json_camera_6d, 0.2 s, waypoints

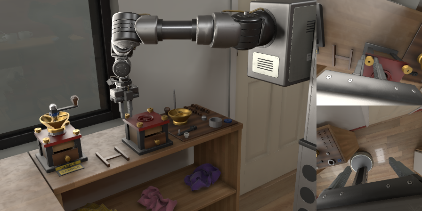R 546 -351 1756, 5 94 34, 85 -22 47, 110. L -134 40 1494, 5 94 35, 83 -23 50, 24. Base. Camera 674, -5 -94 -35
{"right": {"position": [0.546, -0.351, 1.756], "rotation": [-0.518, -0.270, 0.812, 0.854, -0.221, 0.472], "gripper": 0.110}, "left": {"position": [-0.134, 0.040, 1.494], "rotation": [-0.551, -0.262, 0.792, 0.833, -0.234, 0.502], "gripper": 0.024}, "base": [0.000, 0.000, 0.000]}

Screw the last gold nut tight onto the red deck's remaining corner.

{"right": {"position": [0.546, -0.351, 1.756], "rotation": [-0.518, -0.271, 0.811, 0.854, -0.221, 0.471], "gripper": 0.110}, "left": {"position": [-0.134, 0.040, 1.493], "rotation": [-0.087, -0.340, 0.936, 0.995, -0.081, 0.063], "gripper": 0.000}, "base": [0.000, 0.000, 0.000]}
